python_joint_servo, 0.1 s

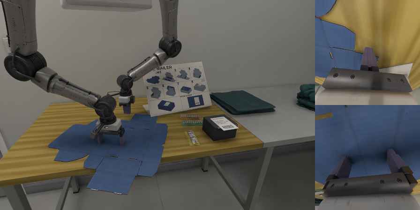R joints -23 15 -51 89 -7 -64 -84, 58 -66 16, -4 3 -100, -65 -76 0, 94. L joints -26 26 -81 90 -25 -63 -38, -135 94 43, 0 0 -100, -75 66 0, 0. Torso joints 648. Base. Camera 739 -236 480, -78 48 -40, 52 85 -1
right.servo_j([-0.403, 0.256, -0.887, 1.557, -0.122, -1.109, -1.473])
right.gripper.move(0.094)
left.servo_j([-0.453, 0.452, -1.411, 1.577, -0.429, -1.102, -0.667])
left.gripper.move(0.000)
torso.move(0.648)
base.move(0.000, 0.000, 0.000)

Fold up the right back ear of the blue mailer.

right.servo_j([-0.369, 0.275, -0.876, 1.533, 0.051, -1.078, -1.541])
left.servo_j([-0.420, 0.400, -1.404, 1.501, -0.401, -1.077, -0.687])
torso.move(0.647)
